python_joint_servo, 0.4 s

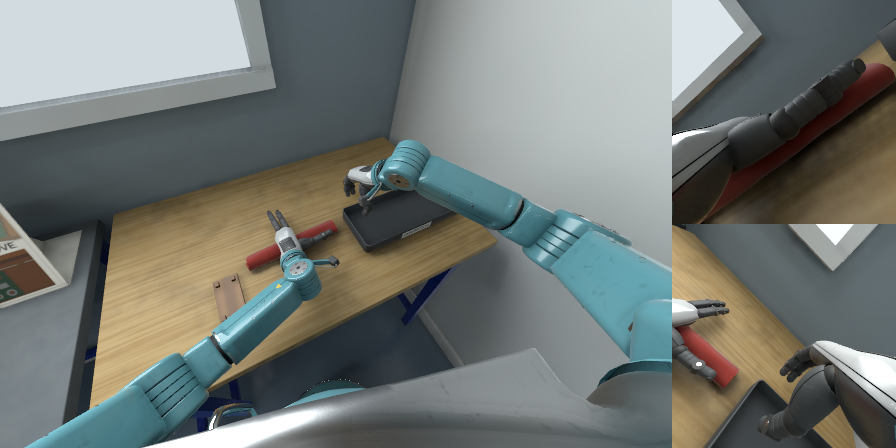R joints 53 39 -56 103 37 -67 36, 544 -160 952, 5 2 -100, 95 30 6, 63, tips 15 8 124, 21 86 125, 4 86 125. L joints 29 2 -59 73 -44 -70 93, 539 42 817, 47 7 -88, -82 -33 -46, 96, tips 123 -15 39, 27 -143 97, 4 -154 102. Torso joints 360. Base. Head -12 52. Camera 125 -15 1409, 61 -12 -78, -20 -98 0
right.servo_j([0.920, 0.675, -0.971, 1.798, 0.643, -1.177, 0.636])
right.gripper.move(0.063)
right.move_thumb(0.015, 0.008, 0.124)
right.move_index(0.021, 0.086, 0.125)
right.move_middle(0.004, 0.086, 0.125)
left.servo_j([0.503, 0.032, -1.025, 1.281, -0.768, -1.227, 1.615])
left.gripper.move(0.096)
left.move_thumb(0.123, -0.015, 0.039)
left.move_index(0.027, -0.143, 0.097)
left.move_middle(0.004, -0.154, 0.102)
torso.move(0.360)
base.move(0.000, 0.000, 0.000)
head.move(-0.202, 0.900)

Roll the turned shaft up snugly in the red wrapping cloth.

right.move_thumb(0.015, 0.007, 0.124)
left.servo_j([0.530, 0.028, -1.008, 1.242, -0.755, -1.194, 1.614])
left.move_thumb(0.123, -0.016, 0.040)
left.move_index(0.026, -0.143, 0.097)
left.move_middle(0.004, -0.153, 0.102)
